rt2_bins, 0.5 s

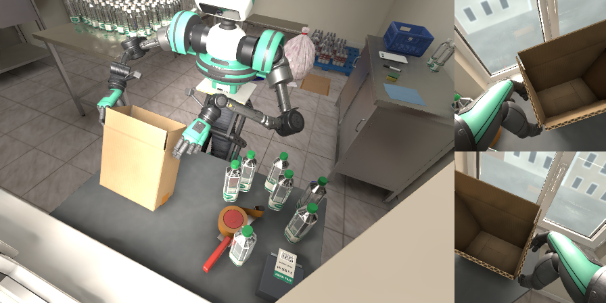R 520 -226 222, 25 33 -91, 96 1 26, 60, tips 15 9 124, 24 84 125, 6 84 125, -10 40 66, -22 39 60. L 514 62 218, 20 -34 -92, -98 -9 -18, 60, tips 15 -9 125, 23 -84 125, 6 -84 125, -10 -40 66, -21 -39 60. Base. Camera 969 400 792, -66 -23 -72, -41 91 8

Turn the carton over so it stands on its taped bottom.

0 128 130 135 128 127 127 95 128 128 128 128 128 128 128 128 128 128 128 128 128 128 128 128 130 135 128 128 127 94 128 128 128 128 128 128 128 128 128 128 128 128 128 128 128 128 128 128
